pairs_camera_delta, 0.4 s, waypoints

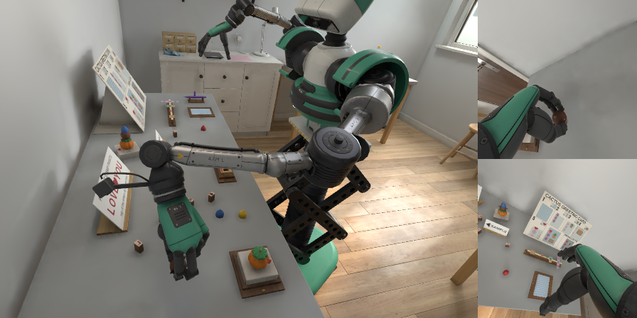R -102 -439 1121, -11 84 54, -99 -9 -7, 96, tips 15 -12 123, 21 106 124, 4 106 125, -13 107 122, -28 104 102. L -120 208 519, -11 83 54, -60 -49 63, 25, tips 16 -25 124, 24 -64 125, 6 -66 125, -10 -43 56, -22 -42 51. Base. Camera 550, 10 -84 -54

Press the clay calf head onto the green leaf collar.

R: position x=+0 y=+0 z=+0 | L: position x=+33 y=-19 z=+1 rotation rx=-3.2 ry=+21.4 rz=+13.8 grip=-15 thumb thumb_x=+1 thumb_y=-13 thumb_z=-3 index index_x=-1 index_y=+6 index_z=-2 middle middle_x=+0 middle_y=+6 middle_z=-2 ring ring_x=+0 ring_y=+0 ring_z=+0 little little_x=+1 little_y=+1 little_z=+1 | base forward=+0 left=+0 turn_left=+0.0
